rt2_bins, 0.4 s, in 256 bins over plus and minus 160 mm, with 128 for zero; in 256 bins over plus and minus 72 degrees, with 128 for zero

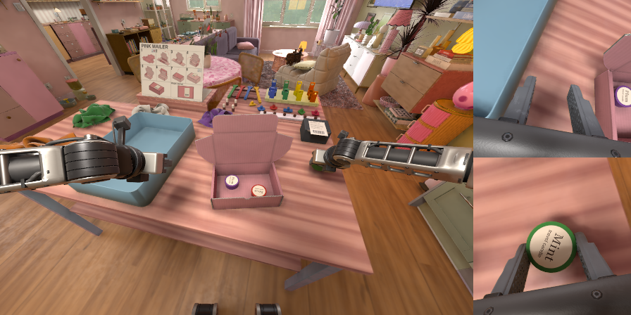R 560 -340 841, 54 -14 -83, -24 -97 0, 54. L 437 224 978, 68 -3 -74, -5 -100 -1, 40. Base. Head 0 45. Camera 122 0 1316, 71 0 -71, 0 -100 0

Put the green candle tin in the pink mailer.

0 92 200 164 129 131 135 153 128 128 128 128 128 128 162 128 128 128 128 128
